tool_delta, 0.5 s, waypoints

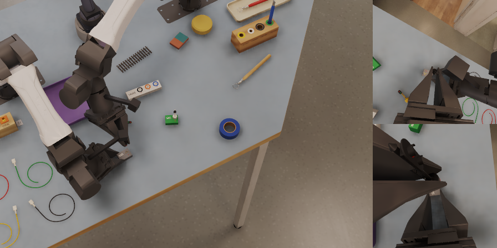R -151 1490 689, 42 85 31, 58 0 -81, 24. L -129 1404 694, 31 79 -53, -73 -16 -66, 11. Camera 1506, 2 88 47, 100 -2 0

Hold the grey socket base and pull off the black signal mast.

R498500500500499500519 L465493506499475493490
